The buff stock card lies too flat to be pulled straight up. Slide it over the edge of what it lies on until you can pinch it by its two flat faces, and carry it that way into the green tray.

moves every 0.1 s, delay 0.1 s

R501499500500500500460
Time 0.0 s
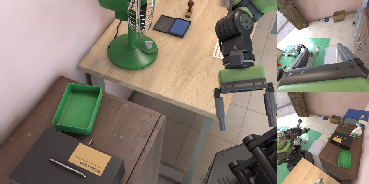C552 R557639333507550413402522504094e598576393

R495501500501501501460
R486503500503502503460
R473507500507503505500
R460512500510505507460
R452515500512506509470
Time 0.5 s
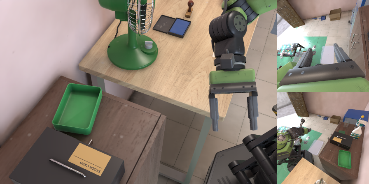C552 R545642333500558418402514510056e594578391

R449515500513506510500
R448514500513507511500
R447514500514507511500
R448514501514507510500
R449513501514507511500
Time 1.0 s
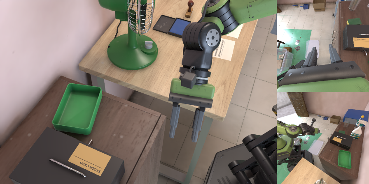C552 R519650333482573434402495521041e586581384

R450512501514507511500
R452510501514507511500
R455506502513507511500
R457502503513507511500
R459498503514507511500
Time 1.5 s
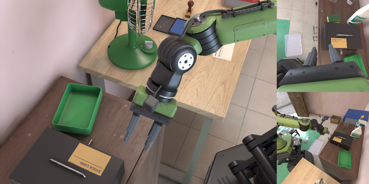C552 R493656334461581457409471529041e577588371

R461494502514507511500
R465492502514507511500
R469493503514507510500
R473497503514507510500
R476503503514507511500
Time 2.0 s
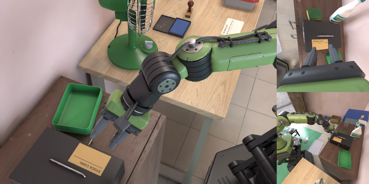C552 R472654336441580487421446528041e571599354

R479508503514507511500
R481511504514506511500
R484513504513506510500
R487514504512506510500
R490512503510505508500
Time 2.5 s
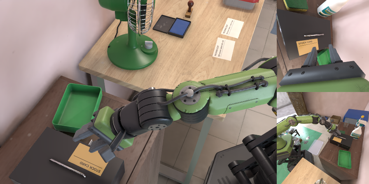C552 R463660337428569511434428521041e569608343

R493509503508504506500
R497506502505502504500
R499503501502501502500
R500500502501501501500
R501499502
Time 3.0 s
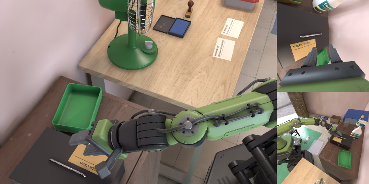C552 R459664338424561521441421516041e567618337

hold
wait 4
R502498503
hold
hold
hold
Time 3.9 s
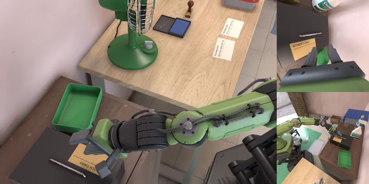C552 R460664338424561522441421516041e568618337

R499507502
R498517503
R497522504
R497520503500500501500
R499516502
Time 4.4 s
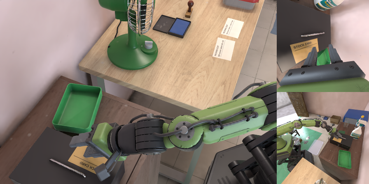C552 R458672339424561522441421516041e566624337

R502511501
R508504498
R515501494
R521501491
R524502490e515477485
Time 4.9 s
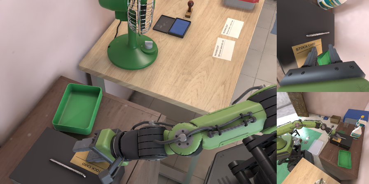C552 R462675338423560522442420516039e568619334

R525502490
R524502490
R522502491
R519502492
R512502496
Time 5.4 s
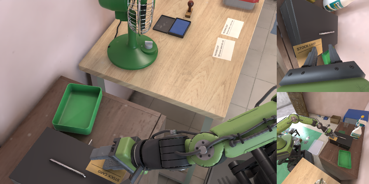C552 R472675333423560522443420516039e574610328

hold
hold
R502501500
R502499500
R504492499500500500500
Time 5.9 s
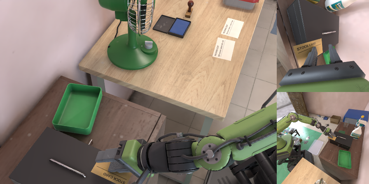C552 R475675331423560522442420516040e576608327

R507484498500501502500
R516484495502502507500
R526492490505503513500
R531496487506504516500
R531498487506505517500
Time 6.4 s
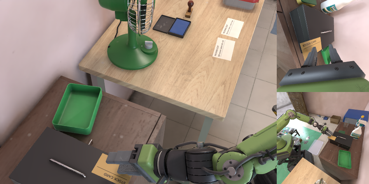C552 R485670327416546528456411513041e584605318

R529500488506505517500
R525504490507505517500
R516512494507505517500
R506519499506505517500
R498521503505505516500
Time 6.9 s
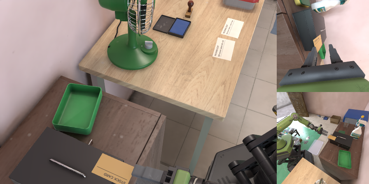C552 R495675322409514539487401504041e591627303

R493519505505504514500
R487511508503502508500
R482503511501500503500
R482499511
R484499509
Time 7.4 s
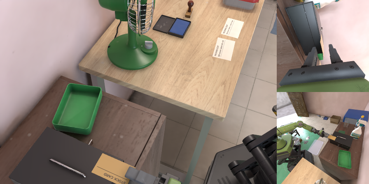C552 R488681325410500543500400500041e588645304

R491499505
hold
hold
R501499501500500500460
R500499502
hold
